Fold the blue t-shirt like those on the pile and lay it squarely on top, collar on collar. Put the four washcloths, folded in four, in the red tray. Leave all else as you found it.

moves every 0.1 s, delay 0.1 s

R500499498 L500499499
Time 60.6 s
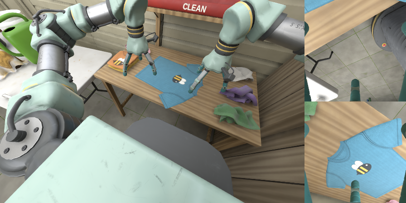C556 R558583331500600500412500547142t500418647i571541647m429541647e606530279 L484581356500600500588500453142t500582647i571459647m429459647e417538344 E528556

B502504500
B507513500
L500499500 B513525500
B520537500
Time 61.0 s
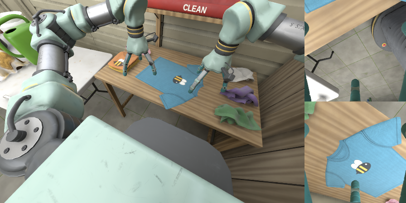C556 R558583332500600500412500547142t500418647i571541647m429541647e605530280 L484581357500600501588500453142t500582647i571459647m429459647e416538344 E528556

R496500504 B525547500
B528553500
B529555500
B529554500
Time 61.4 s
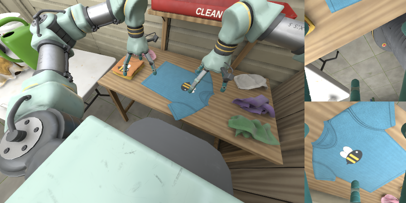C556 R558583331500600500412500547142t500418647i571541647m429541647e607530277 L484582357500600500588500453142t500582647i571459647m429459647e419538341 E528556

L501497496 B527550500
B523544500
B518534500
B511522500
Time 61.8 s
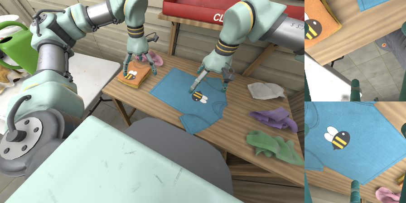C556 R558583330500600499412500547142t500418647i571541647m429541647e608530276 L485581356500600500588500453142t500582647i571459647m429459647e419538341 E528556

B505509500
hold
hold
hold
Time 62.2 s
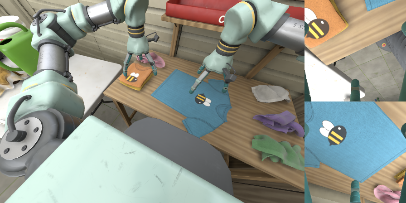C556 R559583330500600500412500547142t500418647i571541647m429541647e607530279 L485581355500600500588500453142t500582647i571459647m429459647e418538344 E528556

hold
hold
hold
hold
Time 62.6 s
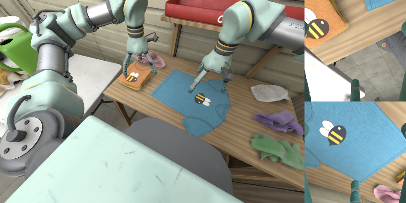C556 R558583331500600500412500547142t500418647i571541647m429541647e606530279 L484581356500600500588500453142t500582647i571459647m429459647e417538344 E528556

hold
hold
hold
hold
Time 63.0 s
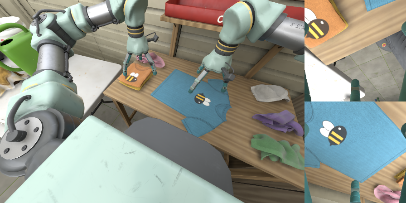C556 R558583331500600500412500547142t500418647i571541647m429541647e605530279 L484581356500600500588500453142t500582647i571459647m429459647e417538344 E528556

E498499
E481495
E452486
E421478
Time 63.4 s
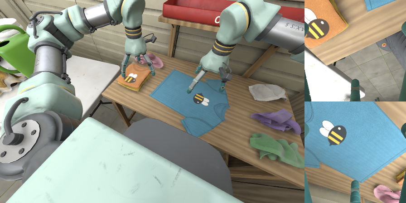C555 R551583334500600500409500541142t500418647i571541647m429541647e602531286 L476582355500600500591500459142t500582647i571459647m429459647e410539338 E524555

E404473
E409475
E436482
hold
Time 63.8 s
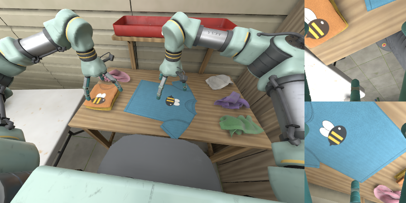C549 R514585344500600500400500508142t500418647i571541647m429541647e578532316 L437583339500600500600500492142t500582647i571459647m429459647e380540301 E505549

hold
hold
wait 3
R503500498500499500500 L502500499500499500500i499500500m501500500
R504501498500497500500t500503500i498499500m502499500 L503501500500497500500t500497500i497502500m503501500
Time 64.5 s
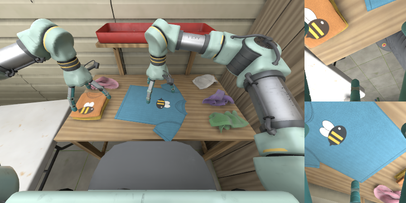C548 R505585345500600500400500500142t500418647i571541647m429541647e571533321 L428584333500600500600500500142t500582647i571459647m429459647e374541291 E500548

R507504498500494500500t500506502i492496503m508496503 L505503502500494500500t500494502i492505503m508505503
R509505498500491500500t500503500i498499500m502499500 L506505503500492500500t500497500i498502500m502502500
R511507497500489500500t500505501i493496502m507496502 L508507505500489500500t500495501i494504502m506504502
R512508496500488500500t500515503i481489504m519489504 L509509505500488500500t500486503i482510504m518510504
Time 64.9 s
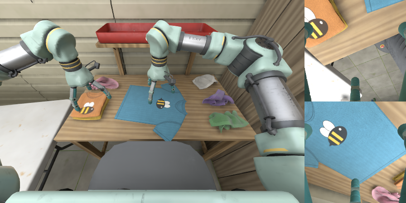C548 R507587345500600500400500495138t500423648i566538648m434538648e573533321 L429585334500600500600500505137t500578648i566462648m434462648e375542292 E500548

R513509496500487500500t500502499i499499498m501499498 L509509505500487500500t500497499i498501499m502501499
R513510496500487500500t500499498i503501497m497501497 L509509505500487500500t500500498
R513510496500486500500t500496497i506504496m494504496 L509509506501486500500t500503497i506496496m494496496
R513510496500486500500t500502499i500500498m500500498 L509510506501486501500t500499500i499500499m501501499
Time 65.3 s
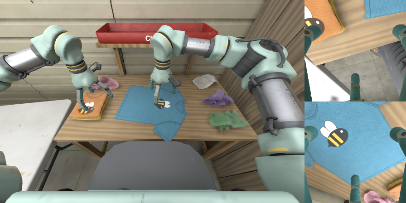C548 R510590344500600500402500481124t500428648i560535648m440535648e576535321 L432588336500600500598500519123t500572648i560466649m440466649e377544294 E500548

R513509496500486500500t500504500i499499500m501499500 L509510506500486501500t500483502i479512502m521512502
R513509497500486501500t500511501i488493502m512493502 L509510505500486500500t500494500i497502500m503502500
R513509497500487501500t500504500i497498500m503498500 L509510506500486500500m498499499
R513509496500487500500t500505501i492496501m508496501 L509510505500486500500t500496499i496502499m504502499
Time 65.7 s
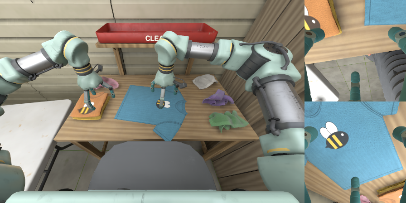C548 R514593343500600500406500466120t500432647i559534647m441534647e580536320 L434592338500600500594500534102t500562648i550471649m450471649e379547297 E500548

R513509496500487500500t500516500i479488499m521488499 L510510506500487500500t500503499i501499498m499499498
R513510496500486500500t500501499i498499499m502499499 L509510506500487500500t500497500i499501499m501501499
R513510496500486500500t500499499i502501499m498501499 L509510506501487500500t500495500i497502500m503502500
R513510497500486500500t500498499i507504499m493504499 L509510506501486500500t500487500i487508500m513508500
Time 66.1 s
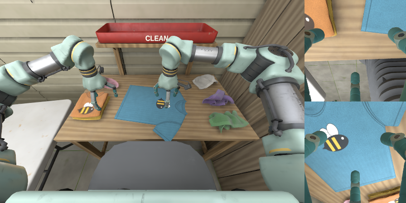C548 R518597342500600500412500452087t500445648i543525648m457525648e584538319 L437596340500600500588500548107t500563647i553469647m447469647e381550299 E500548

R513509497500486500500i502501499m498501499 L509510505500486500500t500498500i499500500m501500500
R513509496500486500500t500504500i497498500m503498500 L509510505500486500500t500491500i487508499m513507499
R513509496500487500500t500504500i496498500m504498500 L509509505500486500500t500503499i502499499m498499499
R513510496500487500500t500512499i487492499m513492499 L509509506500487500500t500500499i499500499m501501499
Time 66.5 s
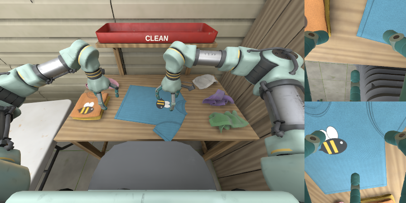C548 R522600341500600500421500439099t500442647i549529647m451529647e588539317 L439599342500600500579500561091t500555647i546473647m454473647e384553301 E500548

R513510496500487500500t500504500i497498500m503498500 L509510506500487500500t500503500i502499500m498499500
R513510497500486500500i498499500m502499500 L509510506500487500500t500496500i499501500m501501500
R513509497500486500500t500501500i498499500m502499500 L509510505500486500500t500495500m502501500
R513509497500486500500t500504500i498499500m502499500 L509510506501486501500t500495500i496502500m504502500
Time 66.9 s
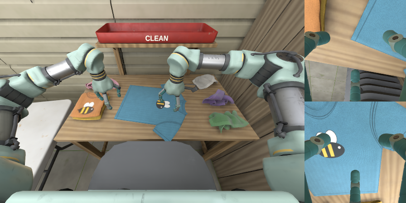C548 R526604341500600500431500428084t500449647i543525647m457525647e592540316 L442603345500600500569500572088t500554647i544475647m456474646e386556304 E500548

R513509496500486500500t500505500i498499500 L508510506501486501500t500495500
R512509496500486500500t500506500i491495499m509495499 L509510506500486500500t500495500i494503500m506504500
R512510496500487500500t500503500i497498500m503498500 L509510506500487500500t500483497i479512495m521512495
R513510496500487500500t500508499i490494498m510494498 L508510506500486500500t500495500i496503500m504503500e512515507
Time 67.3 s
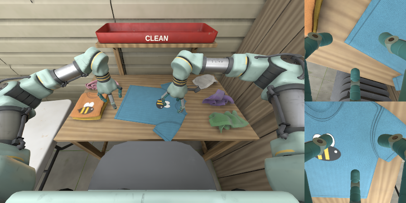C548 R530607340500600500443500418076t500454646i540523647m460523647e595541314 L445607347500600500557500582078t500548647i540477647m460477647e389559306 E500548

R513510496500487500500t500519496i480488494m520488494 L508510505500486500500t500496500i496502500m504502500
R512509497501486501500t500505500i498499500m502499500 L509510505500486500500t500500501i504497502m496497502
R513509497500486500500t500502501i498499501m502499501 L509510506501487500500
R512509496500486500500i507504503m493504503 L509510506501487500500t500497501i499501501m501501501
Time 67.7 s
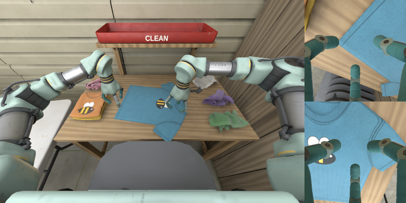C548 R534611339500600500456500410043t500468644i525514643m475514643e599543313 L447610349500600500544500590060t500540646i532481646m468481646e392564307 E500548

R512509496500486500500 L508510506500487500500t500498500i496503499m504503499
R512509496500487500500t500502500i500500501m500500501 L508510505500486500500t500490498i486509496m514508496
R512509497500488500500t500504499i495497499m505497499 L507508505500487500500t500497499i496502499m504502499
R511508497500489500500t500502500i498499500m502499500 L507507504500489500500t500489498i489506497m511506497
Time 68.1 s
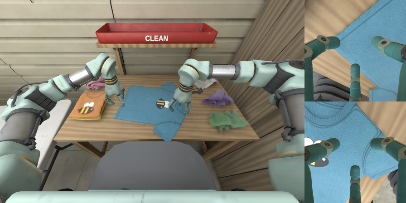C548 R538614338500600500470500404055t500465646i531518646m469518646e602544311 L450614351500600500530500595051t500535646i528484645m472484645e395567309 E500548

R509506498500491500500t500506499i493496498m507496498 L505506504500491500500t500501501i504497502m496498502
R506504498501493500500t500500501i501501501m499501501 L504504502500493500500
L503502501
Lt500502501m497498501
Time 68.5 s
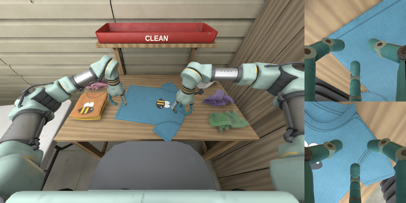C548 R541616338500600500481500402044t500469646i526515645m474515645e604545309 L452616353500600499519501598044t500531646i525485646m475485645e397569310 E500548

R501499498500499500500
hold
R500499499
hold
hold
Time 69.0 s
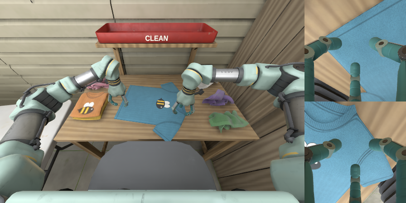C548 R541617337500600500483500401050t500467647i528517647m472517647e604545309 L452617353500600500517500598049t500533647i528484646m472484646e398569310 E500548

hold
R500498498 L500498498
hold
hold
R500498499
L500498499
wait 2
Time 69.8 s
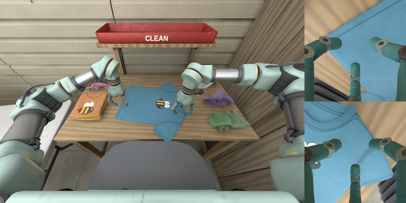C548 R541617337500600500483500401050t500467647i528517647m472517647e604545309 L452617353500600500517500598049t500533647i528484646m472484646e398569310 E500548

R499501499 L500501499
R499504499 L500504499
R499510499 L500510499
R499514499 L501514499
R499518499 L501518499501500500500e501506499
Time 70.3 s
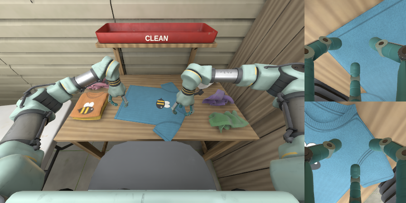C548 R541618337500600500483500401050t500467647i528517647m472517647e604546309 L452618353500600500517500598049t500533647i528484646m472484646e398570310 E500548

R498520499 L502520499e500504499
R498520499 L501520499
R498519499 L501518499
R499515500 L501515499
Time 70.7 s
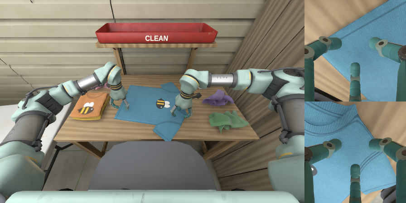C548 R540624337500600500483500401050t500467647i528517647m472517647e603550310 L453624353500600500517500598049t500533647i528484646m472484646e398572309 E500548

R499511500 L501511499
hold
R500502499 L500502499
hold
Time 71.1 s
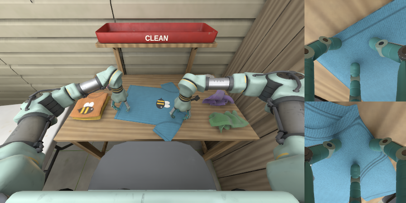C548 R540629338500600500483500401050t500467647i528517647m472517647e603553310 L453629353500600500517500598049t500533647i528484646m472484646e398574309 E500548

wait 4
R500499499 L500499499
R500500499 L500500499
R500501499 L500502499
L500503499
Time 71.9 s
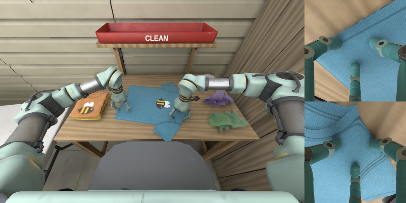C548 R540629338500600500483500401050t500467647i528517647m472517647e603553310 L453629353500600500517500598049t500533647i528484646m472484646e398575309 E500548

L500503499
R500500499 L500503499
R500501499 L500503499
L500503499i501500500
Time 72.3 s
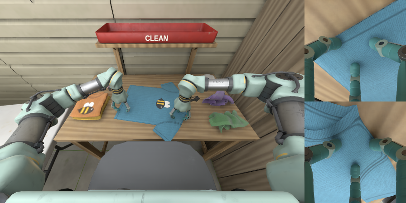C548 R540630338500600500483500401050t500467647i528517647m472517647e603553311 L453630353500600500517500598049t500533647i528483646m472484646e398575309 E500548

R500501499
Li501500501
R500501499 Lm499500501
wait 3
R500501499 L500502499m498500501
R500502499 Lt500501500i501501501
hold
Rt500503499i496498499m504498499 Lt500497499i496503499m504503499
Rt500510497i488493496m512493496 Lt500490497i488507496m512508496
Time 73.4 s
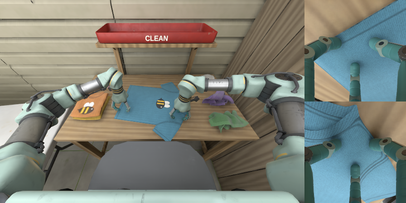C548 R540630338500600500483500401049t500467647i528516647m472516646e603554311 L453630353500600500517500599049t500533646i528483647m472483647e398575309 E500548

Rt500516494i481489492m519489492 Lt500483495i480512492m520512492
Rt500515495i482490492m518490492 L500502499t500485495i482511492m519511492
Rt500508498i491495497m509495497 L500501498t500492498i491505497m510505497
R500499499t500501502i500500502m500500502 L500500498t500499501i500500502m500500502
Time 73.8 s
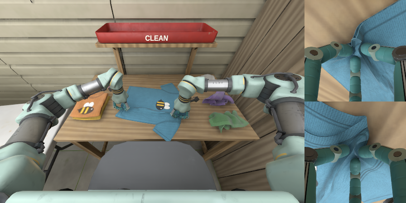C548 R540631338500600500483500401012t500483641i511506639m489506639e602554310 L453631353500600500517500598010t500517642i510494640m490495640e398576308 E500548

R500500499t500497503i505503505m495503505 L500500498t500502503i504497504m496497504
R500501499t500497503i505503504m495503504 L500501498t500503503i505497504m495497504
Rm496502503 L500502499
R500502499i503501502 L500503499i504498502m497498502
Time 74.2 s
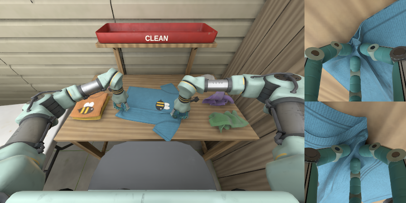C548 R540631338500600500483500401016t500483643i513508643m486508643e603554311 L453631353500600501517499598015t500517644i513493643m487493643e398576309 E500548

Rt500497502i503502502m497502502 Lt500503502i503498502m497498502
Rm497502502 Li504498502m496498502
Rt500496502i504502502m496502502 Lt500504502i504498502m495497502
Rt500493502i506503502m494503502 Lt500507502i506496502m493496502
Rt500490503i509505503m491505503 Lt500510503i509495503m490495503
Rt500490502i510505502m490505502 Lt500510503i509494503m490494503
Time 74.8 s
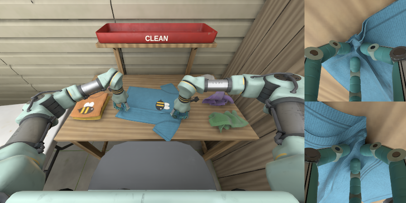C548 R540631338500600500483500401020t500481644i515509644m485509644e602554311 L453631353500600501517499598020t500519644i515491644m485491644e398576309 E500548

R501502499t500491502i510505502m490505502 L500503499t500510503i509494503m490495503
Rt500491502i510505502m490505502 Lt500509502i509495502m491495502
Ri509505503m491505503 Lt500508502i509495502m491495502
Rt500493503i508504503m492505503 L500503498t500507502i509496503
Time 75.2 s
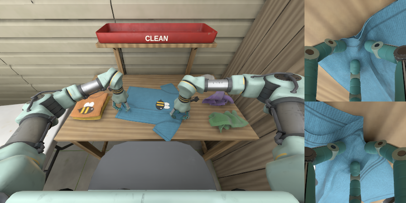C548 R540631338500600500483500401035t500474645i522513645m478512645e602554311 L453631354500600501517499598034t500526646i521487645m479488645e398576309 E500548

R500502499t500500501i499499500m501500500 Lt500499500i500501500m500500501
Rt500511496i486491494m514493494 Lt500490497i489507496m512507496
Rt500520491i475485487m524486487 Lt500481492i479513489m522513489
Rt500520491i477486487m523487487 Lt500479491i475515486m525515486
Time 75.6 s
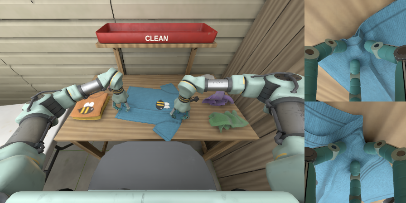C548 R540631338500600500483500401023t500479644i516510643m484509643e602554311 L453631353500600501517499598025t500522644i517490644m483490644e398576309 E500548

Rt500516493i482489489m518489489 Lt500482492i479512487m521512487
R500499498t500508498i489495495m511495495 L499500499t500491497i488506494m512506494
R500500499t500503500i495499499m505498499 Lt500497500i494502499m506502499
R501501499t500501501i498500501m503500501 L499502499t500499501i497501501m503500501
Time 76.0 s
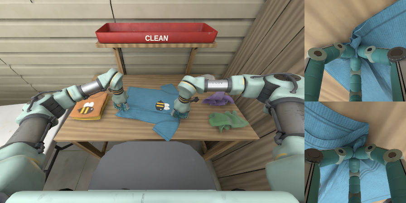C548 R540631338500600500483500401003t500489642i508503640m492503640e602554311 L453632353500600501517499598003t500512642i508496640m492497640e398576308 E500548

R500502499t500500501i500501502m501501502 Lt500500502i499499502m501499502
R500502499t500499502i501502503m499502503 Lt500502502i501499502m499498502
R500503499t500498503i502502503m498502503 Lt500503502i502498502m498498502
Rt500497503m497502503 Lt500503502i503498502m498498502
Rt500496503i503502502 Lt500504502m497498502
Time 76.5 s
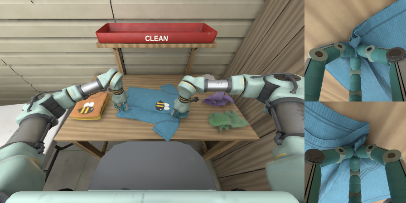C548 R540631338500600500483500401004t500489643i509505643m491505643e602554311 L453631353500600501517499598005t500512643i508495642m491495643e398576309 E500548

R500503499t500494503i505504503m495503503 Lt500506503i506497503m495497503
Rt500491503i508505503m492505503 Lt500508504i508495504m493495504
R501502499t500490503i508505503m491505503 Li509495504m492495504
Rt500490503i508505503m491505503 Lt500509504i509495504m491494504
R501503499t500491503i508505503m492505503 L500504499t500509503i509495503m491494503
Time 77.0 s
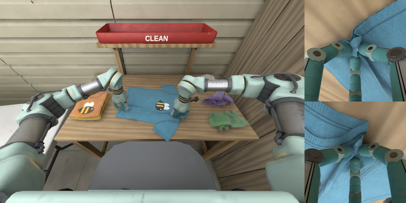C548 R540631338500600500483500401015t500484645i513508645m487507645e602554311 L453631354500600501517499598012t500514644i512493644m488493644e398576309 E500548

Rt500499501i500500501m500501500 L500503499t500505503i504498503m495497503
R500503499t500506499i492495497m508496497 Lt500500501i500500501m500500501
Rt500513495i484490492m517491492 Lt500494498i492505497m508505497
Rt500516492i480488487m520488488 Lt500489495i486508492m514509492
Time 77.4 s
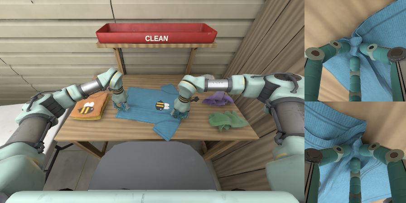C548 R540631338500600500483500401011t500485644i511507644m488507644e602554311 L453631354500600501517499598017t500517646i515491646m486492645e398576309 E500548

Rt500517491i480488485m521488485 L500503498t500483491i479512486m521512486
Rt500513493i483491488m517490488 Lt500485492i482510487m518511487
Rt500520487i475486479m525486479 Lt500479486i474515478m526515478
Rt500521487i474485478m526485478 L500502498t500477484i471516474m529516474
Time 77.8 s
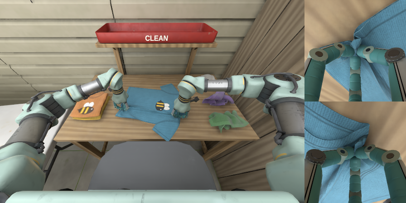C548 R540631338500600500483500401001t500490643i507504642m493504642e602554311 L453631353500600501517499598002t500510643i508496642m493496642e398576309 E500548

R500502498 Lt500477484
hold
Rt500520487 L500502499
R501503499i475486479m525486479 L500503499
Rt500519488m524486480
Ri475486480
Rt500523484i471484474m528484474 Lt500476483i471517473m529517473
Rt500524483i470483472m529483472 Lt500476484i470517473
hold
R500502498m530483472
hold
R500503498
hold
L499502498
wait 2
R500499498 L500499498
R500495498 L500494498
